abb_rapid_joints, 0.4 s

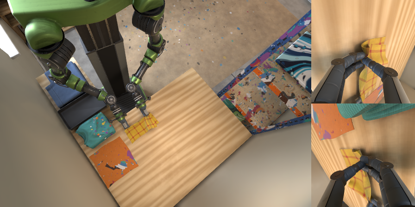R joints -42 -29 103 -86 -36 -81, 393 -92 26, 56 9 -82, -82 -2 -57, 0, tips 0 -3 143, 12 2 145, -12 1 145. L joints -57 -25 100 -81 -63 -80, 369 76 26, 57 9 -82, 81 11 57, 0, tips 0 6 143, 12 -4 145, -12 -5 146. Torso joints 705. Base. Camera 661 -98 1399, -24 19 -95, 44 90 7
T_ROB_R: MoveAbsJ [-42.1,-28.5,102.7,-85.5,-35.9,-80.6], vmax, fine, tool0;
T_ROB_R: g_MoveTo 0.0;
T_ROB_R: Set_thumb [0.0,-2.9,143.1];
T_ROB_R: Set_index [11.5,1.5,144.9];
T_ROB_R: Set_middle [-11.5,1.0,145.5];
T_ROB_L: MoveAbsJ [-57.3,-25.4,100.3,-80.6,-62.8,-80.4], vmax, fine, tool0;
T_ROB_L: g_MoveTo 0.0;
T_ROB_L: Set_thumb [0.0,6.4,143.4];
T_ROB_L: Set_index [11.5,-4.4,145.4];
T_ROB_L: Set_middle [-11.5,-5.3,145.6];
Set_torso [704.5];
Set_base [0.0,0.0,0.0];

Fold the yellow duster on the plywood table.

T_ROB_R: MoveAbsJ [-41.9,-28.4,102.5,-85.7,-35.8,-80.6], vmax, fine, tool0;
T_ROB_R: g_MoveTo 17.3;
T_ROB_R: Set_thumb [0.0,-17.9,145.2];
T_ROB_R: Set_index [11.5,16.5,146.9];
T_ROB_R: Set_middle [-11.5,17.3,147.0];
T_ROB_L: g_MoveTo 21.8;
T_ROB_L: Set_thumb [0.0,19.0,145.2];
T_ROB_L: Set_index [11.5,-17.9,146.5];
T_ROB_L: Set_middle [-11.5,-18.3,146.6];
Set_base [0.1,0.0,0.0];
